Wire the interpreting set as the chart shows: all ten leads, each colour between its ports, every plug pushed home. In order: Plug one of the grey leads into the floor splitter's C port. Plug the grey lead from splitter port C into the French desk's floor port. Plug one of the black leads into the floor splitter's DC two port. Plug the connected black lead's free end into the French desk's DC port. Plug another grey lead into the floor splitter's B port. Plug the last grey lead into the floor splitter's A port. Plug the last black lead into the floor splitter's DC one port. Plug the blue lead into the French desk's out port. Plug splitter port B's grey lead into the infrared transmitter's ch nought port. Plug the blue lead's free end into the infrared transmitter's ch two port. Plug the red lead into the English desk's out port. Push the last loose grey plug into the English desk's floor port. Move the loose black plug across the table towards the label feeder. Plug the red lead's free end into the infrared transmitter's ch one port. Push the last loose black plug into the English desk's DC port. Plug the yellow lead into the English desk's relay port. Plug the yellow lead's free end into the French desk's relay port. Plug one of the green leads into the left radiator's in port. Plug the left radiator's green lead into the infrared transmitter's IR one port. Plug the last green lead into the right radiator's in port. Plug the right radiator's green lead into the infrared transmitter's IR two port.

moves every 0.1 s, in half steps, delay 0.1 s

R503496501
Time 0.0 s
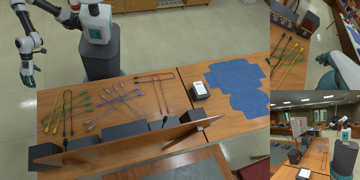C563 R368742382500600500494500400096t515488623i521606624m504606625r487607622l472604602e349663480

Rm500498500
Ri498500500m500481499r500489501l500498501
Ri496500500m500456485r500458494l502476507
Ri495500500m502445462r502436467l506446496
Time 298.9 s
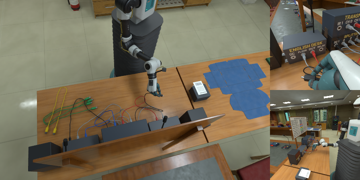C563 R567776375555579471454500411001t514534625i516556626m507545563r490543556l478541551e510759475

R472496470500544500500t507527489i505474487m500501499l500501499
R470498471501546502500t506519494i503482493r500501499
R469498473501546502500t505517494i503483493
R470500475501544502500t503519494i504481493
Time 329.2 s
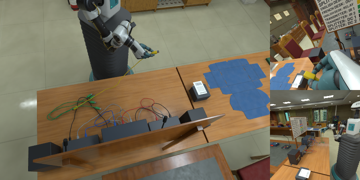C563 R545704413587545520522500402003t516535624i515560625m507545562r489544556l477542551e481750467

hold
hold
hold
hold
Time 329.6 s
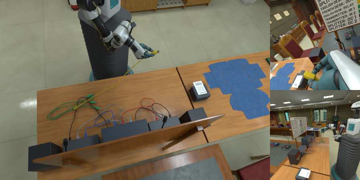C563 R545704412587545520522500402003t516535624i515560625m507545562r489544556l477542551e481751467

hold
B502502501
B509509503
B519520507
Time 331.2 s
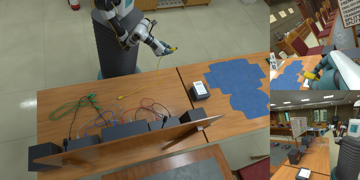C563 R576704421586546524527500404003t516535624i515560625m507545562r489544556l477542551e509750472

hold
hold
hold
hold
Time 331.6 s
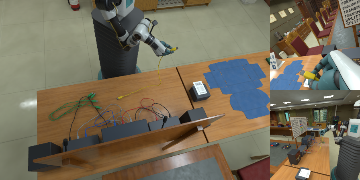C563 R575704420586545524527500404003t516535624i515560625m507545562r489544556l477542551e508751472

Rt501512496i503485494
hold
hold
hold
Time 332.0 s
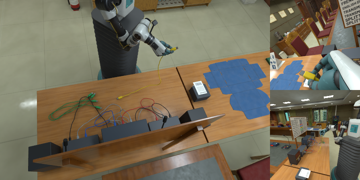C563 R576704421586545524527500404003t516534624i516559625m507545562r489544556l477542551e508750472

Rt501514496i501487496
hold
hold
hold
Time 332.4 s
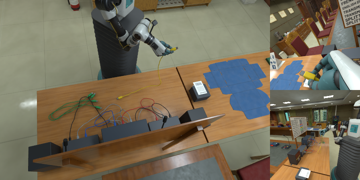C563 R575704420586545524527500404003t516534624i516560625m507545562r489544556l477542551e508751472

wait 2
B504502500
B512505500
B524510500
B534514500
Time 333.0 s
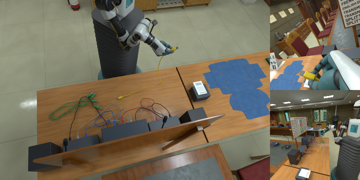C563 R577703420586545523526500404003t516534624i516560625m507545562r489544556l477542551e513750471

B540517500
B539516500
B535515500
B526511500
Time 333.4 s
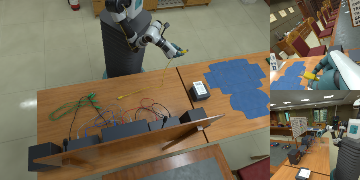C563 R598704416586546524527500404003t516534624i516560625m507545562r489544556l477542551e530750468

B514506500
hold
hold
Rt503513496i503486495
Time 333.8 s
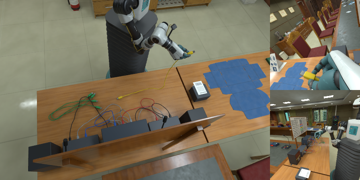C563 R600703416586545524527500404003t516534624i516560625m507545562r489544556l477542551e533751467

hold
hold
hold
hold
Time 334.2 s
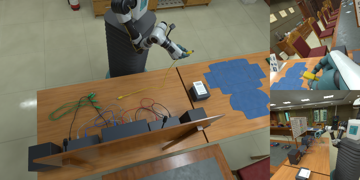C563 R600704415586545524527500404003t516534624i517560625m507545562r489544556l477542551e533750467

hold
hold
hold
hold
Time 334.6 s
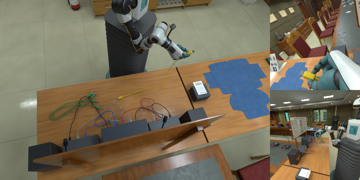C563 R600704415586545524527500404003t516534624i517560625m507545562r489544556l477542551e533751467

hold
R493510495501508502500
R481524483503516505500
R468544470504526507500
R459554459505532509500
